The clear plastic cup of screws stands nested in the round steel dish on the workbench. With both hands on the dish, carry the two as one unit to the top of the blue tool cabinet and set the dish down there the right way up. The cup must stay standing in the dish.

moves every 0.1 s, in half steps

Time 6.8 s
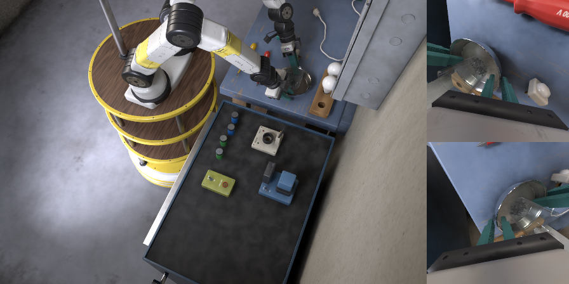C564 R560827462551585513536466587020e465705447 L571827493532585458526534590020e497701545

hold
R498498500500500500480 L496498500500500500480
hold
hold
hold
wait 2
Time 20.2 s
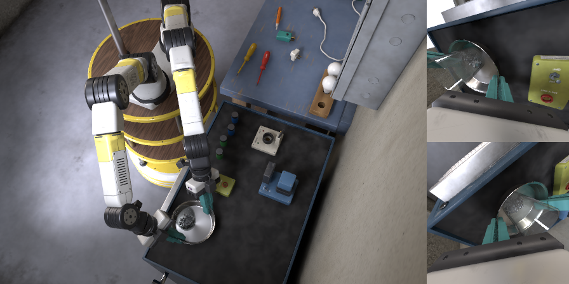C564 R455813314552585494563467571005e410718399 L477812337508586449568533565006e457736458

hold
L498498504500500500500
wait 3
L498498504500500500500
hold
hold
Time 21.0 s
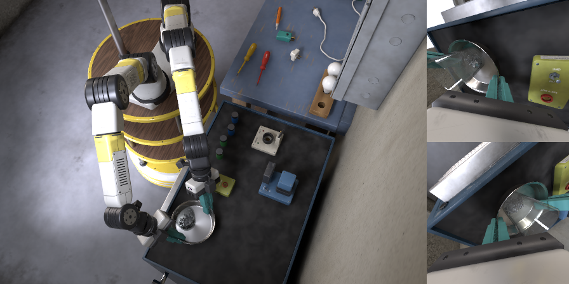C564 R455813314552585494563467571005e410718399 L477812337508586449568532566006e457736457

hold
R500498504502500500515 L498498504500500500514
hold
hold
hold
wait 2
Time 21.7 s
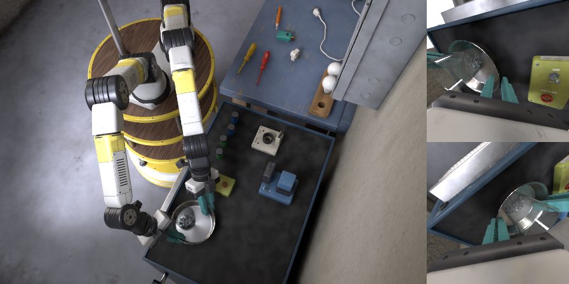C564 R455813314552585494563466570013e410718398 L477812337508586449568532566020e457736457

hold
hold
R498496502
R492486505 L501488510498500502500
R484474505500502500500 L501474518496500504500
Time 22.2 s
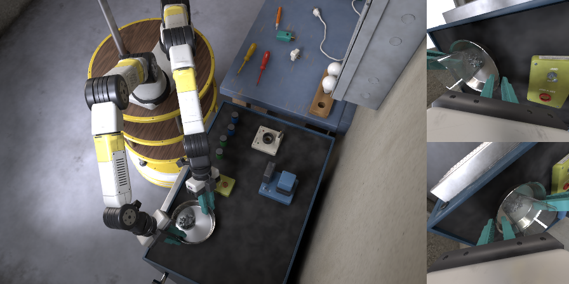C564 R455812314552585495563466570020e410718399 L477812338508586449568533566020e457735458

R472456506 L498454528
R464440508 L494438536
R458428509 L493428541
R458426509 L493426543
R462426506 L495426540
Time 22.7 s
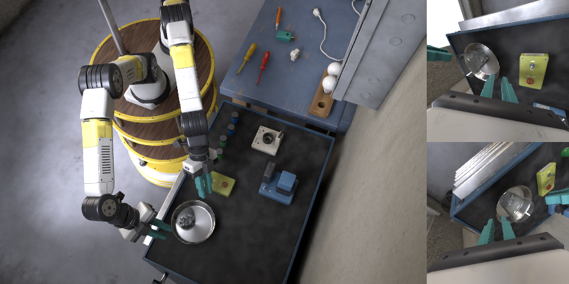C564 R446796315552585494563466570020e407712404 L476795347507585448568535565020e457720468

R464430506 L494430538
R470442506 L496442530
R480458505 L495458520
R490478505 L497478512
R496492504
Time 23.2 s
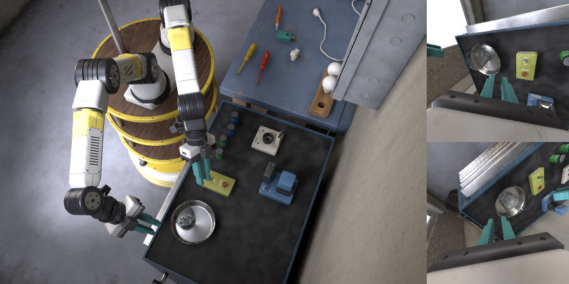C564 R439782316552585494563466570020e405709407 L475782353507585448568535565020e456713475

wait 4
L498498504
R500496506 L501498508
hold
hold
hold
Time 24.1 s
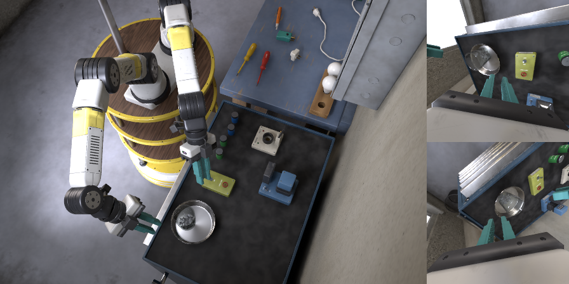C564 R439782317552585494563466570020e405709408 L476782354507585448568534565020e456712476

hold
R498498504
hold
hold
hold
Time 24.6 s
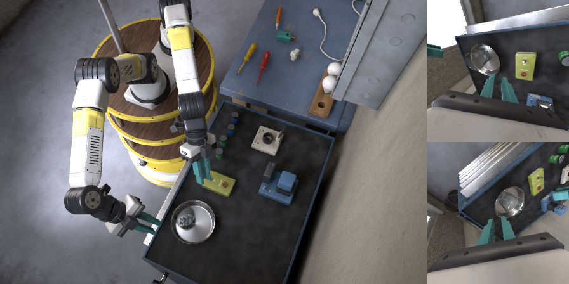C564 R439782317552585494563466570020e405709408 L476782354507585448568534565020e456712476

hold
hold
hold
hold
hold
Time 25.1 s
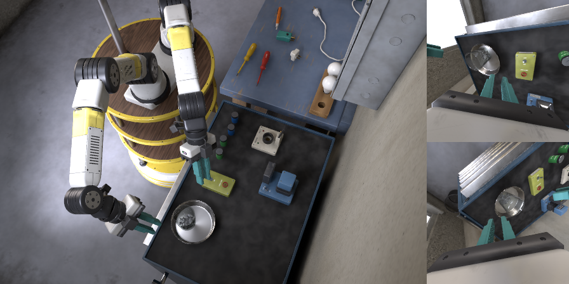C564 R439782317552585494563466570020e405709408 L476782354507585448568534565020e456712476

done
